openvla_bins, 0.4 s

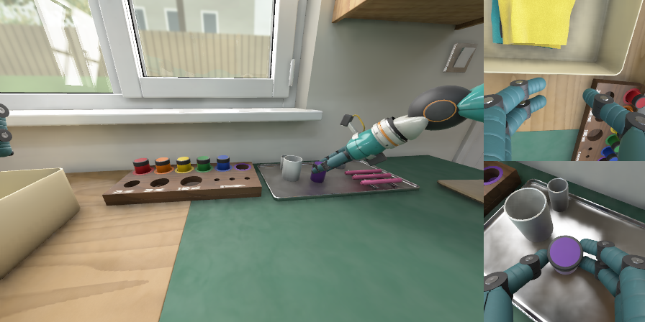R 223 17 451, -46 45 76, 76 -24 60, 32, tips 0 -25 145, 12 25 147, -12 24 147. L -329 -4 196, -3 85 53, -20 -52 83, 42, tips 0 30 145, 12 -29 147, -12 -29 147. Base. Head -12 22. Camera 233, 0 -93 -37

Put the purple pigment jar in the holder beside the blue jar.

128 113 122 128 128 128 35 128 128 128 128 128 128 128 128 128 128 128 128 128 128 128 84 128 128 128 128 128 128 128 128 128 128 128 128 128 128
